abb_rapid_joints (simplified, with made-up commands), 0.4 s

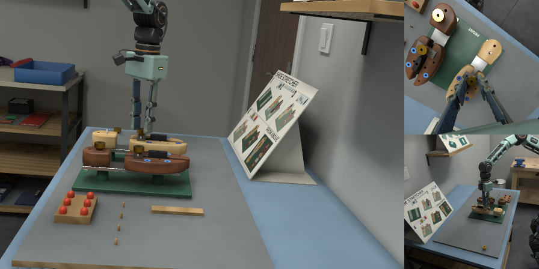R joints -12 57 43 78 -41 61 -167, 504 360 932, 0 0 -100, -76 65 0, 32. Torso joints 413. Base. Camera 546 -853 1229, 9 96 -25, 99 -7 10
MoveAbsJ [-12.0,57.5,43.2,77.9,-41.3,60.7,-167.2], v10, fine, tool0;
g_MoveTo 32.0;
Set_torso [413.3];
Set_base [0.0,0.0,0.0];

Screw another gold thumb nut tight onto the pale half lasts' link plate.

g_MoveTo 13.1;
Set_base [0.0,0.1,0.0];
